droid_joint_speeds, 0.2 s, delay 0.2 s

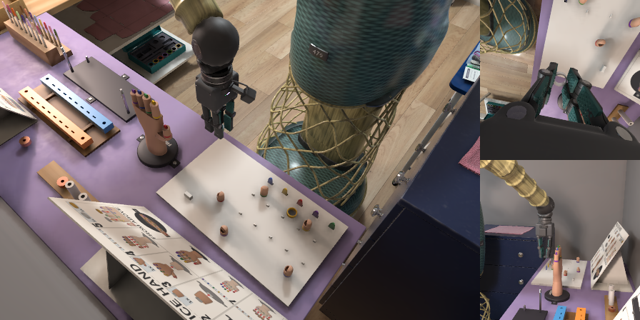R joints 133 29 55 124 -62 -62 -15, 559 -28 968, 0 1 -100, 100 3 0, 21. Torso joints 552. Camera 952 375 1628, -44 -37 -82, -67 74 2

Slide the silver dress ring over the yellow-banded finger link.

[0.11, 0.21, 0.04, -0.24, 0.15, -0.34, -0.36, 1.00, 0.006]
